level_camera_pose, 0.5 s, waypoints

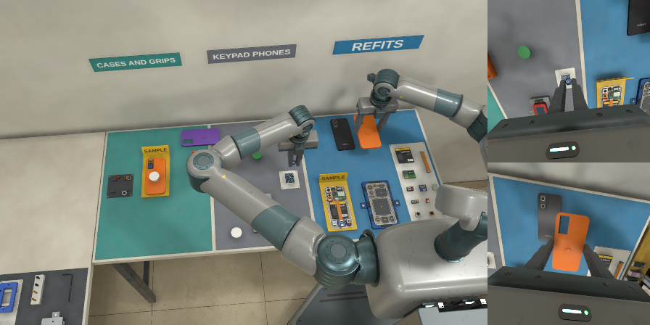R 438 1320 911, 0 100 0, 100 0 8, 76. L 151 1316 766, 0 100 0, 100 0 8, 15. Base. Camera 1418, -2 86 50, 100 2 0
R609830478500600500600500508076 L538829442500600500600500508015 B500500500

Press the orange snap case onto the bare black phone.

R593841487501600500599499510068 L538829442500600500600500508000
